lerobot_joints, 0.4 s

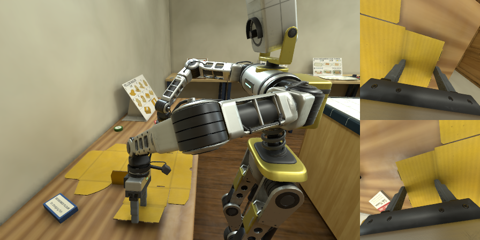R joints 95 27 -126 89 -92 71 -117, 465 -211 28, -1 -28 -96, 2 96 -28, 73. L joints 95 37 -126 89 -96 70 -126, 473 279 28, 0 29 -96, 0 96 29, 73. Torso joints 467. Base. Camera 302 670 517, 9 -91 -40, -100 -9 -1
{"right_j1.pos": 95.3, "right_j2.pos": 27.4, "right_j3.pos": -126.3, "right_j4.pos": 88.7, "right_j5.pos": -92.3, "right_j6.pos": 71.0, "right_j7.pos": -117.0, "right_grip.pos": 66, "left_j1.pos": 95.0, "left_j2.pos": 37.1, "left_j3.pos": -125.8, "left_j4.pos": 88.7, "left_j5.pos": -96.3, "left_j6.pos": 70.4, "left_j7.pos": -126.4, "left_grip.pos": 66, "t1.pos": 467.1, "forward.pos": 0.0, "left.pos": 0.0, "turn_left.pos": 0.0}

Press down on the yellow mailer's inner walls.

{"right_j1.pos": 92.3, "right_j2.pos": 13.3, "right_j3.pos": -127.0, "right_j4.pos": 80.4, "right_j5.pos": -95.3, "right_j6.pos": 88.0, "right_j7.pos": -110.8, "right_grip.pos": 65, "left_j1.pos": 92.5, "left_j2.pos": 24.0, "left_j3.pos": -126.9, "left_j4.pos": 84.8, "left_j5.pos": -102.5, "left_j6.pos": 86.6, "left_j7.pos": -116.3, "left_grip.pos": 65, "t1.pos": 466.8, "forward.pos": 0.1, "left.pos": 0.0, "turn_left.pos": 0.0}
